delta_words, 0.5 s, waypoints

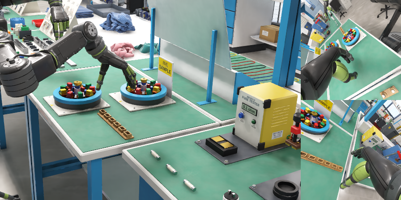R -105 541 1443, 0 100 1, 93 0 36, 96, tips 15 -12 123, 21 106 124, 4 106 125, -13 107 122, -28 104 102. L -421 533 2062, 1 100 0, -41 0 91, 39, tips 15 -20 124, 24 -74 125, 6 -74 125, -10 -40 66, -22 -39 60. Base. Camera 733, 1 38 93, 100 -3 0

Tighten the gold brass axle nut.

R right 1 L left 5 up 3 away 14 ccw 4 close 1i500500500m500499500r500500499l500500500 B500500500
